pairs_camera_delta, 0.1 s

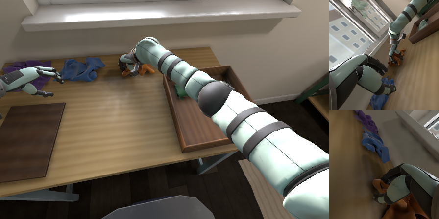R -168 -170 662, -17 45 88, -80 -58 14, 30, tips 13 17 105, 17 61 105, 3 58 105. L -340 -69 452, 20 21 96, -54 84 -7, 36, tips 13 -15 105, 18 -64 106, 4 -63 105. Base. Camera 490, 5 -54 -84

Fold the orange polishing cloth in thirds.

R: grip=-8 thumb thumb_x=+0 thumb_y=+4 thumb_z=+0 index index_x=+0 index_y=-5 index_z=+0 middle middle_x=+0 middle_y=-5 middle_z=+0 | L: rotation rx=-0.1 ry=+0.0 rz=-0.1 grip=-1 thumb thumb_x=+0 thumb_y=+0 thumb_z=+0 index index_x=+0 index_y=+0 index_z=+0 middle middle_x=+0 middle_y=+0 middle_z=+0 | base forward=+0 left=+0 turn_left=+0.0
